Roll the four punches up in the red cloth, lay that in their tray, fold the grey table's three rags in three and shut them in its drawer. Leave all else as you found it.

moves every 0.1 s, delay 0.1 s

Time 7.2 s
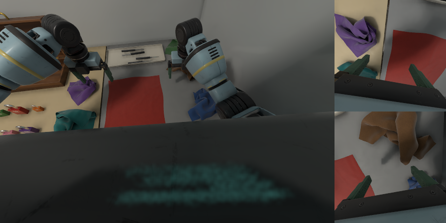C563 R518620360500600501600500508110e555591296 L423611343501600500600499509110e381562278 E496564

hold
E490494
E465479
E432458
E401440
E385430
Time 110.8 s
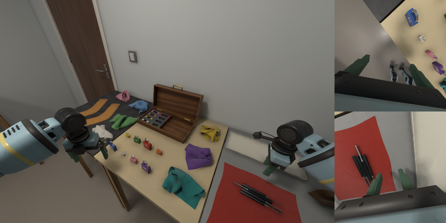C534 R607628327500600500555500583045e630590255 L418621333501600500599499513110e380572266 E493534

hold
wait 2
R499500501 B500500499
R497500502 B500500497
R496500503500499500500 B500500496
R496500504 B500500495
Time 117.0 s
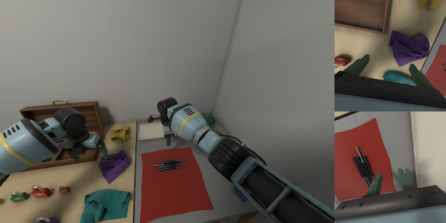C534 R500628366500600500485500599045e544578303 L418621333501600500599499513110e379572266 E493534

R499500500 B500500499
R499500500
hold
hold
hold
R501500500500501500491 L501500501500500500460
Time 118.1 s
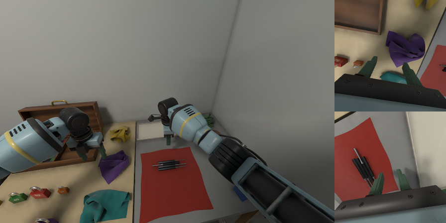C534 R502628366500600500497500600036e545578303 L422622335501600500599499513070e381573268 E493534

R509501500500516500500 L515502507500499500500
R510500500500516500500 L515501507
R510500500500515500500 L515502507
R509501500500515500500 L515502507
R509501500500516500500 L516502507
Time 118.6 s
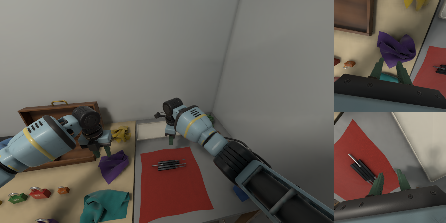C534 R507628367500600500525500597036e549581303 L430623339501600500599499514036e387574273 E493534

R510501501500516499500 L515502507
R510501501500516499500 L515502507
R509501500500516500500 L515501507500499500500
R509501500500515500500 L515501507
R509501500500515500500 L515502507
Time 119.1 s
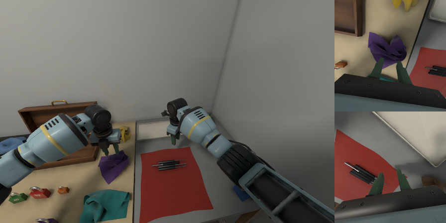C534 R512629367500600500553500585036e552584302 L438624342501600500599499515036e394575277 E493534

R509500501500515500500 L514502507
R510500501500515500500 L514502507
R510501500500516500500 L515501507
R509501500500516500500 L515502506501499501500
R509501501500516500500 L515502506
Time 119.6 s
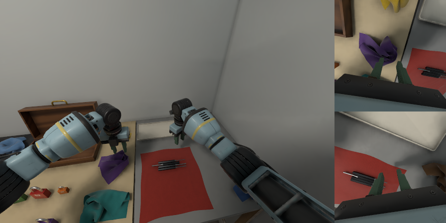C534 R517629367500600500575500566036e555586301 L446624346501600500599499515036e401575282 E493534

R509500501500516500500 L515502507
R510501500500515500500 L515501507e514496508
R510501500500515500500 L515502507
R510501500500516500500 L515502507
R509500501500516500500 L515502507
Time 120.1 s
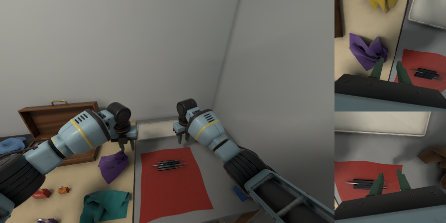C534 R522629367500600500591500541036e558589300 L454626349500600500599500516036e409574285 E493534

R509501501500515500500 L515502507500499500500
R509503500500513499500 L514504507
R508506500500510500500 L513508507
R507509500500507500500 L512512507
R506512500 L510516506
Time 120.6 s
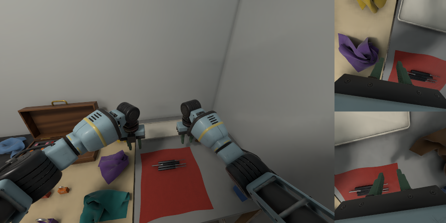C534 R527631368500600500598500519036e560591299 L462628353500600500599500517036e418574288 E493534

R505513499 L509518506
R505513499 L508518506
R504511500500500500500 L508516505
R503508500 L505511503
R501504500 L503506502
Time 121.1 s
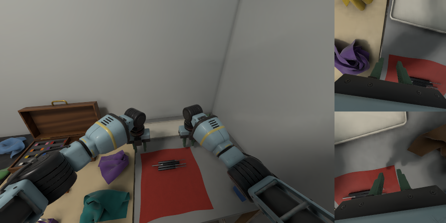C534 R529637367500600500599500517036e561593298 L466637356500600500599500517036e426576289 E493534

hold
hold
hold
R500502500 L500501500
R500503500 L501503500
R500506500 L502506499
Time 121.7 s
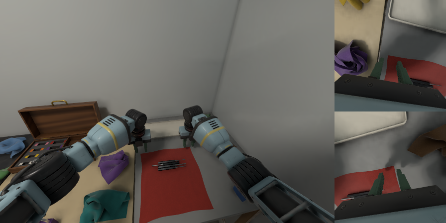C534 R530639367500600500599500517036e561594298 L467638356500600500599500517036e428577289 E493534

R500508501 L503508498
R501510501 L503510497500500499500
R500510501 L502510497
R500507500 L501507498
R500504500 L501504499
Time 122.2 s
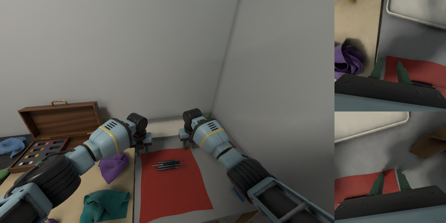C534 R530643368500600500599500517036e561594297 L468643355501600500599499517036e428579289 E493534

hold
hold
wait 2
R500501500 L500501501
R500503500 L500503501
R500504500 L500504500
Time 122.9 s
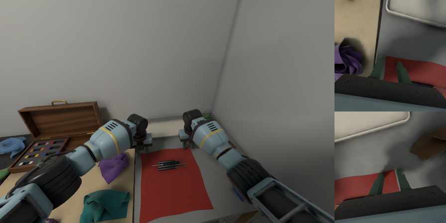C534 R530644368500600500599500517036e561595297 L468644355501600500599499517036e429580289 E493534

R500503500 L500504500
R500504500 L500503500
L500503500
L500504500
L500504501
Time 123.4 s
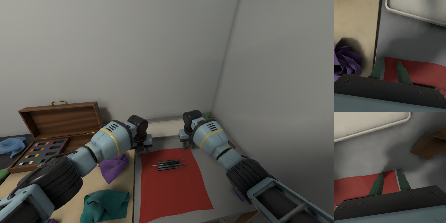C534 R529644368500600500599500517035e560595297 L468646355501600500599499517036e429581289 E493534

L500505501
hold
hold
R500504500499500500497 L500504500500500501497
hold
R500503500499500499497 L500504501500500501497
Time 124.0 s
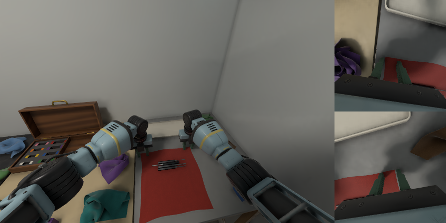C534 R529644368499600500599501517032e560595298 L469646355501600501599499516032e430581289 E493534

R499503500 L501504501
R499504500500500499497 L500503500499499501497
L501503500
R500503499500501500497 L501504501500500500497
R499504499
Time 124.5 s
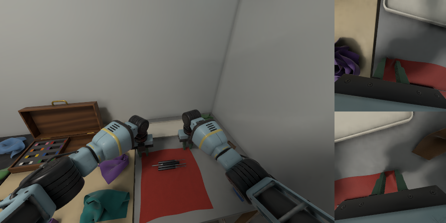C534 R529644368499600500599500517026e560594298 L469646355501600500599499517026e431580289 E493534

R500504500499500499497 L500503500500500501497
R499504500 L501503500
R500504500499500499497 L501504500499500501497
R499504499 L501504500
R500504499500500499497 L501504500500500500497
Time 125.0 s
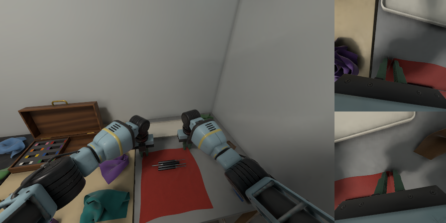C534 R528644368499600500599501517018e559594298 L470646356501600501599499517018e431580289 E493534

R499504499 L501504501
R499504499499500500497 L501504500499500501497
hold
R500504500499501499497 L501504500500500500497
R499504499
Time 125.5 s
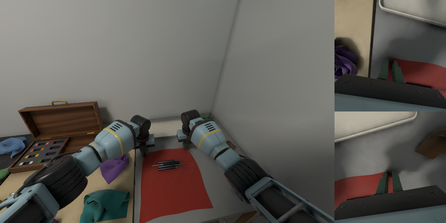C534 R527644368499600500599501517012e559594298 L471646356500600500599500516012e433580289 E493534

R500504499500500499497 L500504501500499500497
R499504500 L501504501
L501504500499500501500
R500505500
hold
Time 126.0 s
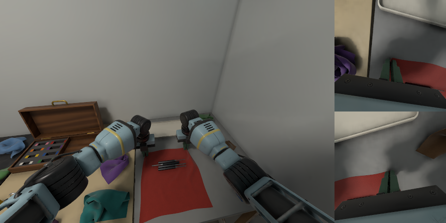C534 R526644368500600500599500517003e558594298 L472646356501600500599499517006e433580289 E493534

L500504500500500500508
hold
hold
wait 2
R500504499500500500497 L500503500500500500504
R500502498501500500500 L500501499502500501500
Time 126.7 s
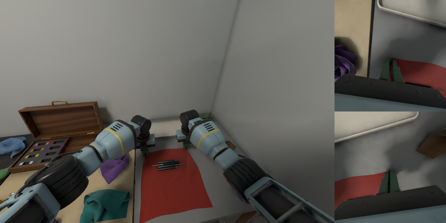C534 R526644368500600500599500517003e558594298 L472646356501600501599499517007e433580289 E493534

R501498497504500501500 L500498498504500502500
R501493496507500501504 L500495497506500502500
R502488494508500501500 L501491496508500501500
R501487492509500501500 L501490493509500501500
R502489490509500502500 L501492492509500502500
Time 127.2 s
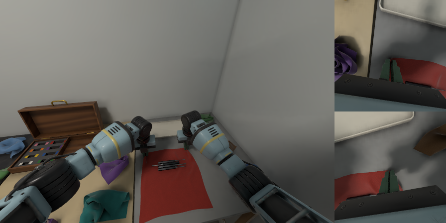C534 R526641366498600509599500517002e563600293 L472643355498600510599500517006e426582287 E493534

R502490488508500502500 L501493492509500502500
R503491487508500501500 L502493491508500502500
R502492486508500501500 L502494490508500501500
R502494485508500501500 L502496489507500501500
R502496485507500502500 L502497489507500501500
